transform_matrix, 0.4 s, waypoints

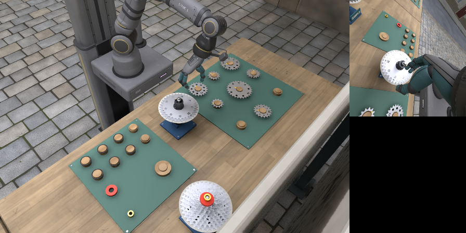R 449 21 213, 11 21 -97, -42 -88 -23, 46, tips 12 10 104, 18 69 105, 3 69 105. Base. Camera 915 -550 892, -45 46 -77, 70 71 1
matrix: 0.903 -0.415 0.108 0.449 -0.429 -0.880 0.205 0.021 0.010 -0.232 -0.973 0.213; gripper: 0.046; thumb: 0.012 0.010 0.104; index: 0.018 0.069 0.105; middle: 0.003 0.069 0.105
base: 0.000 0.000 0.000

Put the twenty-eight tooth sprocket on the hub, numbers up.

matrix: 0.984 -0.140 0.112 0.492 -0.179 -0.777 0.603 0.165 0.002 -0.614 -0.790 0.163; gripper: 0.047; thumb: 0.013 0.010 0.104
